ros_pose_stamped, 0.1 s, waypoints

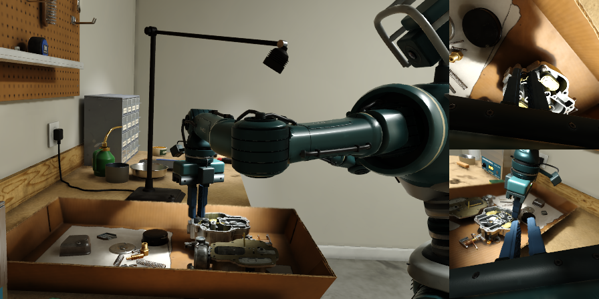R 409 217 178, 6 98 -21, 91 4 42, 12. L 406 396 78, 0 1 -100, -27 -96 -1, 13. Camera -231 1007 368, 67 -73 -16, -73 -68 6
right_pose: {position: {x: 0.4088, y: 0.2172, z: 0.1780}, orientation: {x: -0.435, y: -0.645, z: -0.541, w: 0.318}}
right_gripper: {position: 0.0124}
left_pose: {position: {x: 0.4058, y: 0.3959, z: 0.0777}, orientation: {x: -0.991, y: 0.134, z: 0.001, w: 0.005}}
left_gripper: {position: 0.0125}

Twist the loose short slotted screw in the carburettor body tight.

right_pose: {position: {x: 0.4089, y: 0.2173, z: 0.1776}, orientation: {x: -0.436, y: -0.645, z: -0.540, w: 0.320}}
right_gripper: {position: 0.0133}
left_pose: {position: {x: 0.4058, y: 0.3959, z: 0.0867}, orientation: {x: -0.991, y: 0.137, z: 0.001, w: 0.005}}
